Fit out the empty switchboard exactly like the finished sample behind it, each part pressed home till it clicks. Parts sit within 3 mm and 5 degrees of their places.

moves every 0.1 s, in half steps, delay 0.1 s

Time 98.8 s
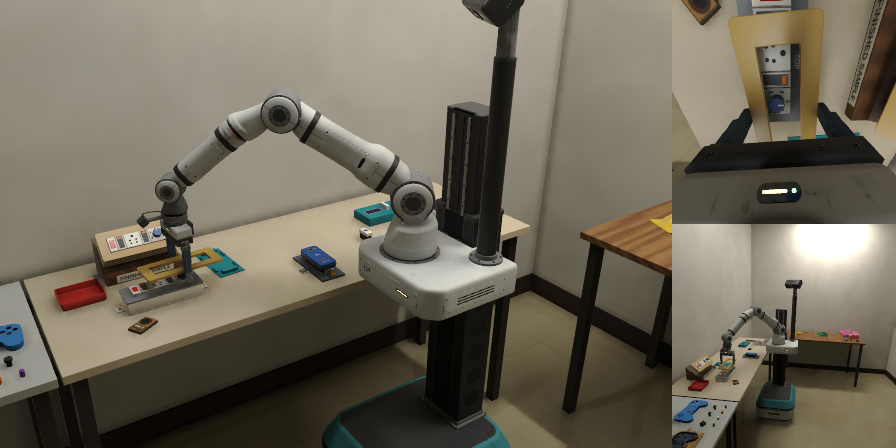C525 R385718650500600500444500583093e463612647

R459510462
R482504483498500500500
hold
hold
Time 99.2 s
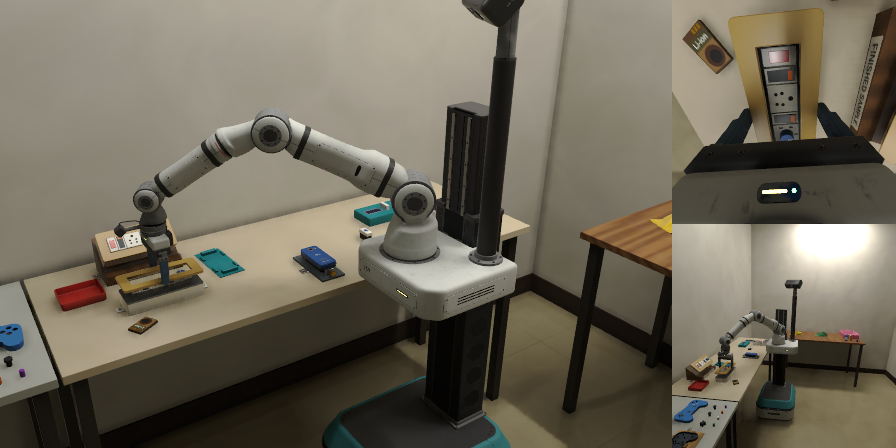C525 R378720643500600500447500585093e460617645

hold
R502516500
R502532500
R502532500
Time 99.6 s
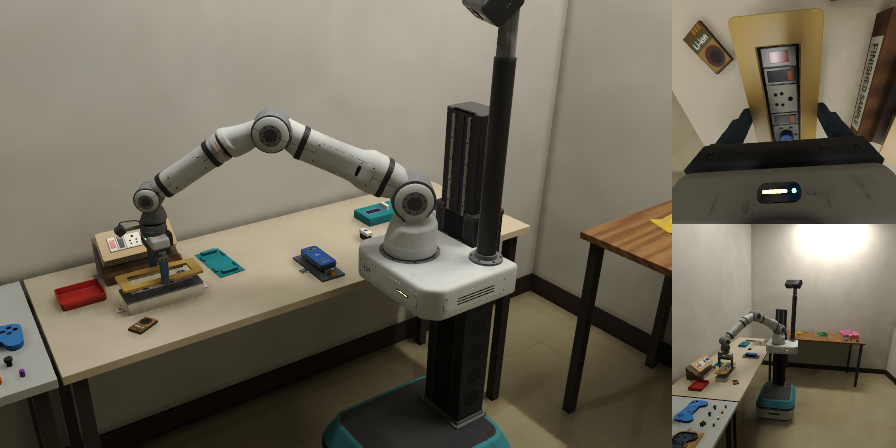C525 R378721643500600500447500585093e459618645

R500520500
R500516500
R500524500
R500526500500500500500
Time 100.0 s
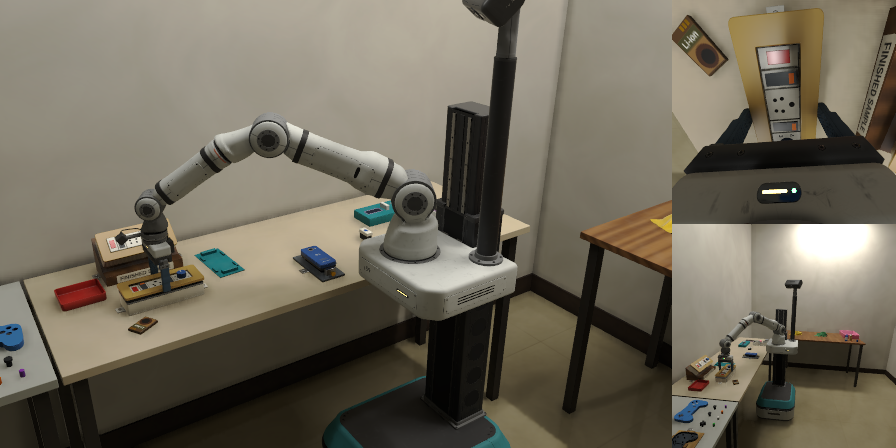C525 R378726643500600500446500584093e458621645

R500528500
R502538502
R502546502
R502548502
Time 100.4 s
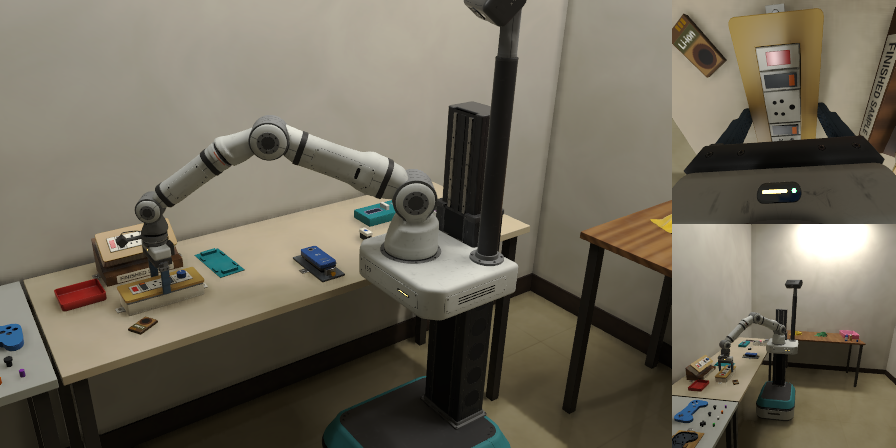C525 R378728643500600499446500584093e457622645

R502542502
R502522502
R502500502
R502496502
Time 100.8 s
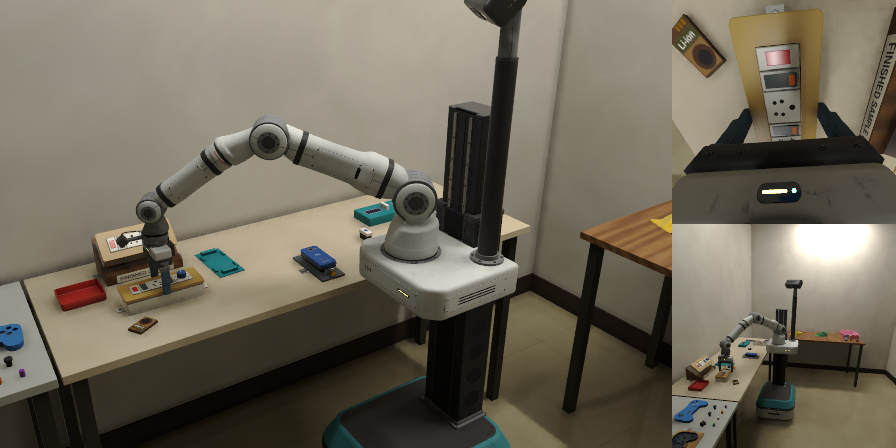C525 R378728643499600499446500584093e458622645

hold
hold
R502496502502500498510
hold
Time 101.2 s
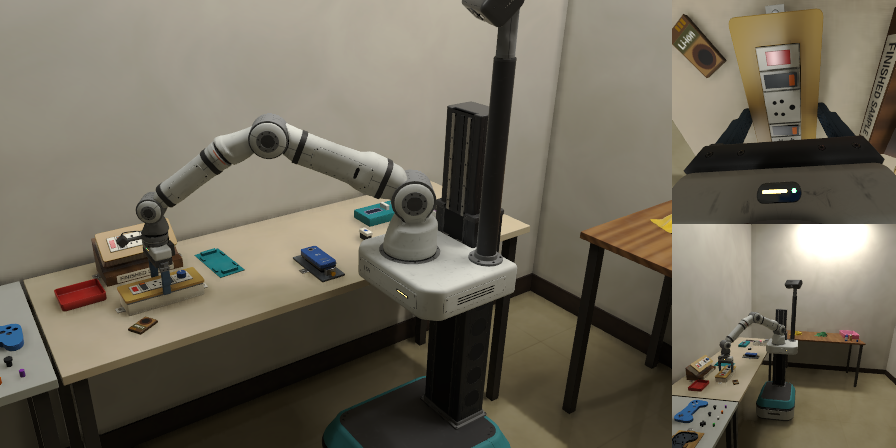C525 R378728643499600499446500584093e458621645

hold
R500498500
R500484498500500500507
R500458500
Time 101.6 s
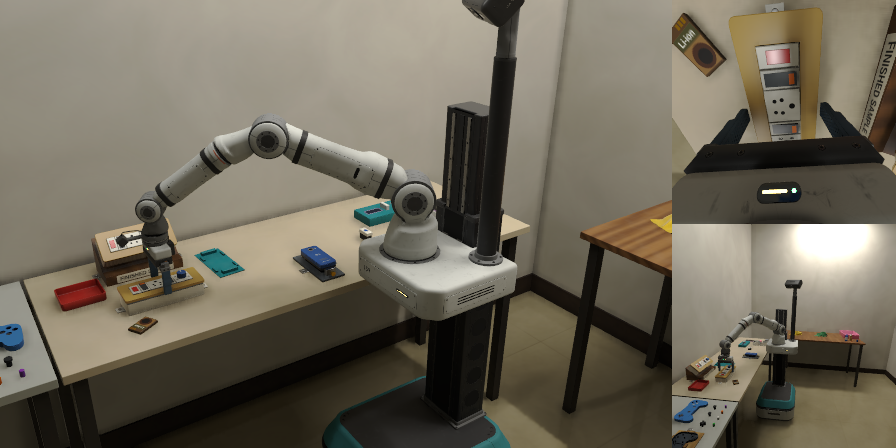C525 R378726643500600500446500584110e458620645

R508430500
R521412502
R541410501
R564422502
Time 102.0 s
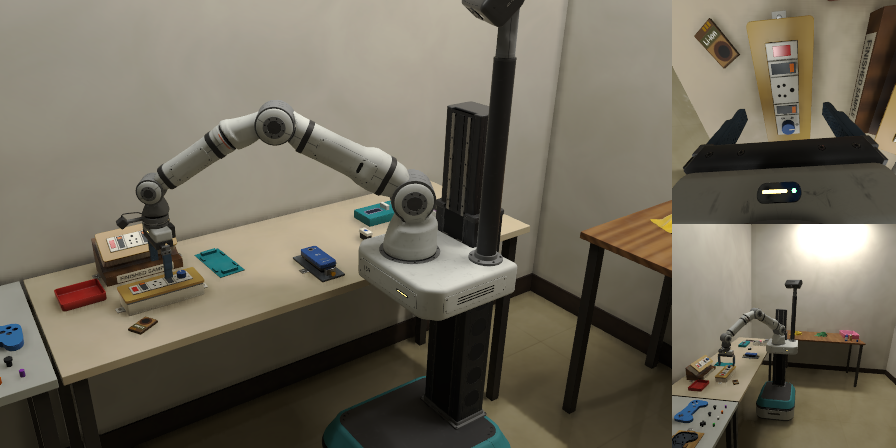C525 R381712643499600500446500584110e462612645

R572442501
R562458501
R541476499
R518490500
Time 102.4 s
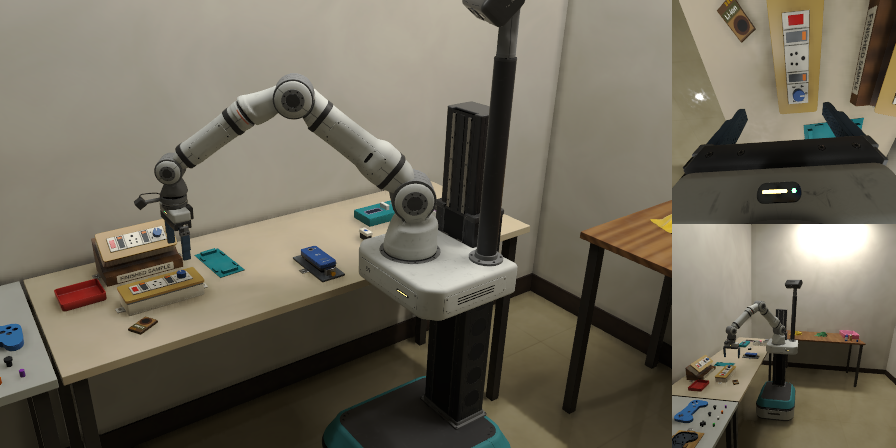C525 R394700643499600500446500584110e474596645

hold
hold
hold
hold
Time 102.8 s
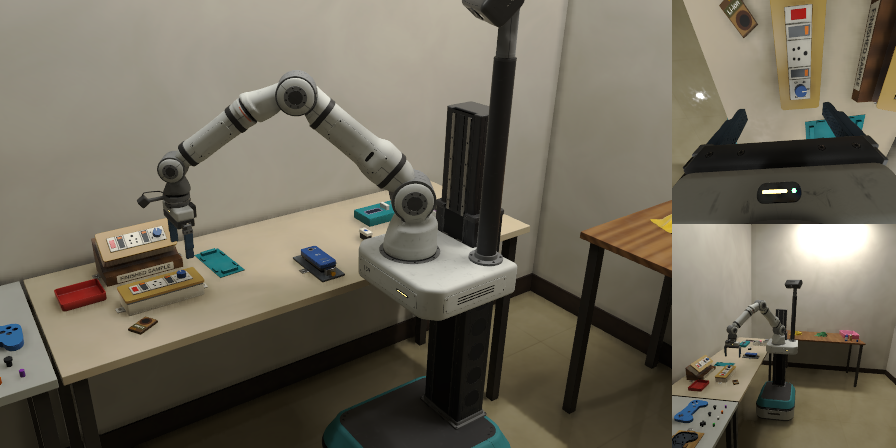C525 R395700643500600500446500584110e476594645

hold
hold
hold
hold
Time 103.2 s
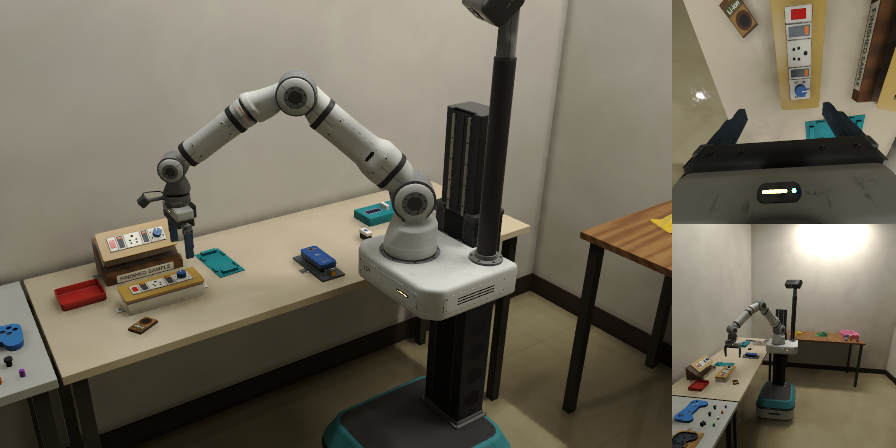C525 R395700643500600500446500584110e476594645

hold
hold
hold
hold
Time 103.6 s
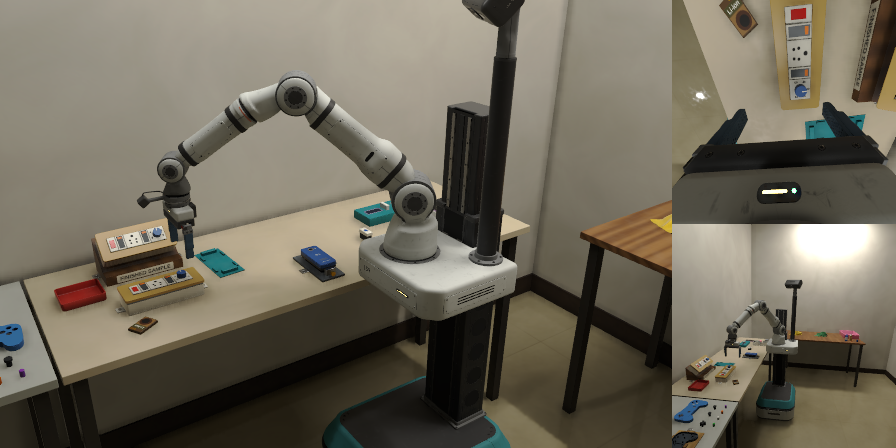C525 R395700643500600500446500584110e476594645

done
